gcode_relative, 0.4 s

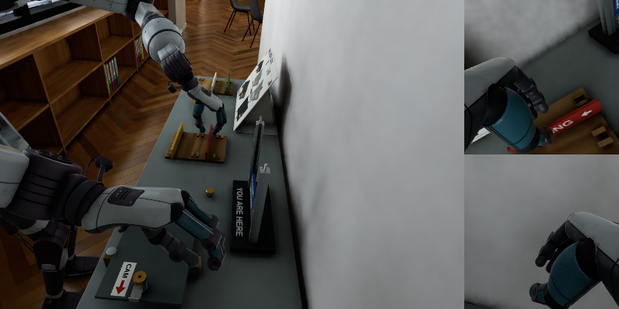R 579 -624 274, 60 -27 -76, 69 -32 65, 29, tips 21 33 153, 30 83 154, 6 83 155. L 661 48 92, -1 0 -100, -98 20 1, 24, tips 22 -36 153, 30 -80 154, 6 -80 154. Base. Camera 554 -896 663, 17 79 -58, 98 -16 7

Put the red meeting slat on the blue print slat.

T1 G91 G1 X0.3 Y-0.4 Z0.2 A0.0 B0.0 C0.0 S29.1
T2 G91 G1 X0.7 Y0.4 Z-6.4 A0.0 B0.0 C0.0 S19.4
T2 M100 (thumb) -0.1 -2.4 0.5
T2 M100 (index) 0.0 2.8 -0.1
T2 M100 (middle) 0.0 1.6 0.0
